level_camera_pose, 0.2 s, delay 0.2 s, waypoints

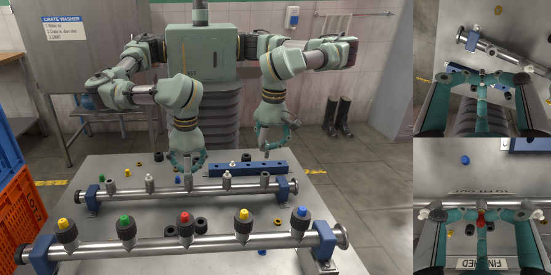R -56 444 588, 0 100 0, 89 0 -45, 14, tips 0 -17 133, 11 6 133, -14 8 133. L 170 395 639, 0 100 1, -57 0 -82, 5, tips 0 11 132, 9 -5 132, -9 -5 132. Base. Camera 549, -1 49 87, 100 1 0
R486611397500600500589500455014t500500500i500500500m500500500 L542599410500600501443500418005t500500500i500500500m500500500 B500500500

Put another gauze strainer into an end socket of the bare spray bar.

R486611397501600501589500455000t500508494i489496493m511493491 L541598400500600500444500417000t500493496i490505492m510505492
